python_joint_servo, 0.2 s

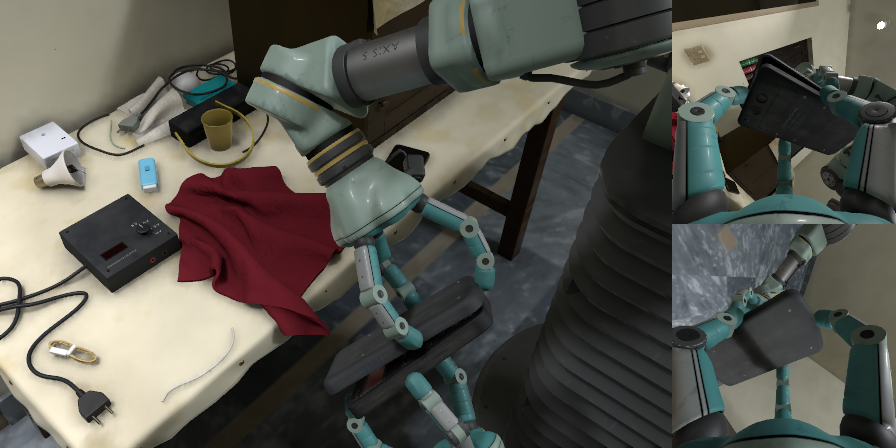R joints 118 -18 126 103 30 140 -19, 483 -170 943, 3 78 -63, 28 59 75, 88, tips 0 -57 146, 42 21 146, -46 24 146. L joints 41 -10 -33 39 -59 90 -126, 533 -170 871, 0 -79 61, 29 58 76, 86, tips 0 52 146, 44 -25 146, -44 -24 146. Torso joints 241. Camera 841 18 1431, -54 -47 -70, -67 75 1
right.servo_j([2.066, -0.309, 2.196, 1.800, 0.532, 2.440, -0.335])
right.gripper.move(0.088)
right.move_thumb(0.000, -0.057, 0.146)
right.move_index(0.042, 0.021, 0.146)
right.move_middle(-0.046, 0.024, 0.146)
left.servo_j([0.710, -0.170, -0.570, 0.684, -1.024, 1.571, -2.206])
left.gripper.move(0.086)
left.move_thumb(0.000, 0.052, 0.146)
left.move_index(0.044, -0.025, 0.146)
left.move_middle(-0.044, -0.024, 0.146)
torso.move(0.241)

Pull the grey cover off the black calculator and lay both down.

right.servo_j([2.066, -0.313, 2.193, 1.804, 0.536, 2.440, -0.334])
right.gripper.move(0.072)
right.move_thumb(-0.001, -0.017, 0.138)
right.move_index(0.013, -0.002, 0.136)
right.move_middle(-0.005, -0.013, 0.125)
left.servo_j([0.710, -0.171, -0.570, 0.684, -1.024, 1.569, -2.204])
left.gripper.move(0.071)
left.move_thumb(0.000, 0.014, 0.136)
left.move_index(-0.002, 0.002, 0.126)
left.move_middle(0.002, 0.005, 0.125)
